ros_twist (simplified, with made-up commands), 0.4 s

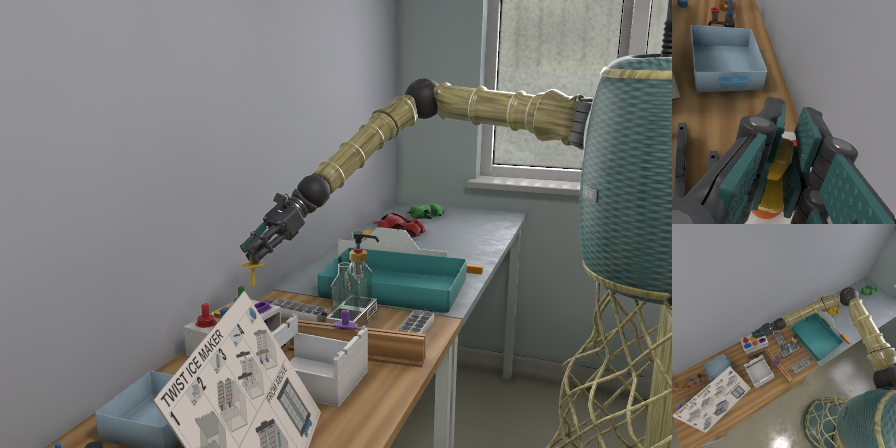R 925 -245 1054, 70 51 -50, 59 -81 0, 11. Camera 908 1301 1545, -12 -96 -27, -99 12 -1

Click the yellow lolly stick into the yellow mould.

twist: {linear: {x: 0.114, y: -0.048, z: -0.073}, angular: {x: -0.06, y: 0.07, z: 0.36}}
gripper: {position: 0.000}
